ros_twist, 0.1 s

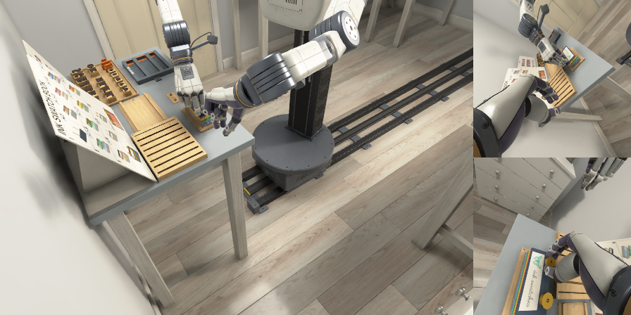R 616 52 869, 0 -1 -100, 49 87 -1, 17, tips 15 30 124, 23 62 125, 6 63 125, -10 41 58, -22 40 53. L 710 275 977, 27 -17 -95, 23 97 -11, 13, tips 15 -33 125, 24 -60 125, 7 -61 126, -10 -40 66, -21 -39 60. Base. Camera 1077 716 1467, -46 -51 -72, -69 72 -6

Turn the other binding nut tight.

right_twist: {linear: {x: -0.002, y: 0.006, z: 0.001}, angular: {x: 0.02, y: 0.00, z: -1.33}}
right_gripper: {position: 0.002}
right_thumb: {thumb_x: 0.002, thumb_y: -0.007, thumb_z: 0.009}
right_index: {index_x: 0.000, index_y: 0.000, index_z: 0.000}
right_middle: {middle_x: 0.002, middle_y: -0.010, middle_z: -0.002}
right_ring: {ring_x: 0.000, ring_y: 0.000, ring_z: 0.000}
right_little: {little_x: 0.000, little_y: 0.000, little_z: 0.000}
left_twist: {linear: {x: 0.000, y: 0.000, z: 0.000}, angular: {x: 0.00, y: 0.00, z: 0.00}}
left_gripper: {position: 0.014}
left_thumb: {thumb_x: 0.000, thumb_y: 0.000, thumb_z: 0.000}
left_index: {index_x: 0.000, index_y: 0.000, index_z: 0.000}
left_middle: {middle_x: 0.000, middle_y: 0.000, middle_z: 0.000}
left_ring: {ring_x: 0.000, ring_y: 0.000, ring_z: 0.000}
left_little: {little_x: 0.000, little_y: 0.000, little_z: 0.000}
cmd_vel: {linear: {x: 0.000, y: 0.000}, angular: {z: 0.00}}
